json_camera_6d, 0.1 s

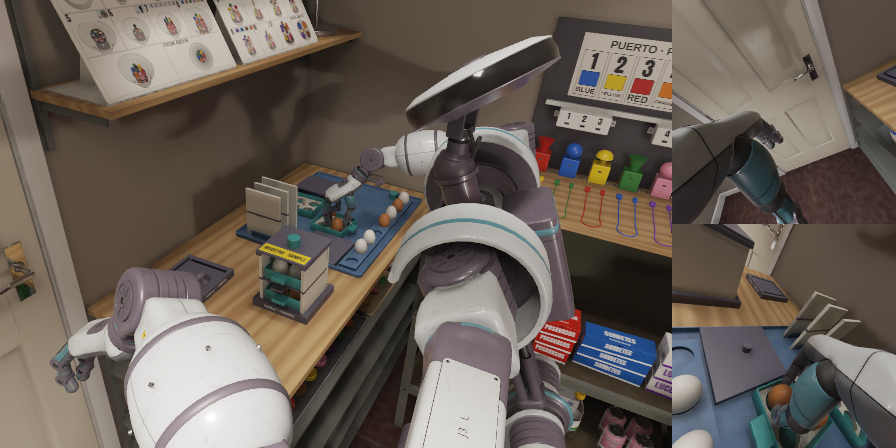R 3 -10 1739, -6 86 51, -98 4 -19, 19, tips 21 30 153, 23 84 155, 9 56 79. L -338 253 770, -6 86 51, 96 20 -22, 119, tips 22 14 152, 30 -130 154, 6 -130 154. Base. Camera 931, 5 -86 -51
{"right": {"position": [0.003, -0.010, 1.739], "rotation": [0.180, 0.515, -0.838, -0.982, 0.041, -0.185], "gripper": 0.019, "thumb": [0.021, 0.030, 0.153], "index": [0.023, 0.084, 0.155], "middle": [0.009, 0.056, 0.079]}, "left": {"position": [-0.338, 0.253, 0.770], "rotation": [0.289, -0.472, 0.833, 0.955, 0.201, -0.217], "gripper": 0.119, "thumb": [0.022, 0.014, 0.152], "index": [0.030, -0.130, 0.154], "middle": [0.006, -0.130, 0.154]}, "base": [0.000, 0.000, 0.000]}

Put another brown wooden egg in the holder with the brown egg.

{"right": {"position": [0.003, -0.005, 1.742], "rotation": [0.179, 0.516, -0.837, -0.982, 0.040, -0.186], "gripper": 0.004, "thumb": [0.022, 0.041, 0.151], "index": [0.024, 0.074, 0.153], "middle": [0.009, 0.056, 0.079]}, "left": {"position": [-0.338, 0.253, 0.769], "rotation": [0.289, -0.472, 0.833, 0.955, 0.201, -0.217], "gripper": 0.119, "thumb": [0.022, 0.014, 0.152], "index": [0.030, -0.130, 0.154], "middle": [0.006, -0.130, 0.154]}, "base": [0.000, 0.000, 0.000]}
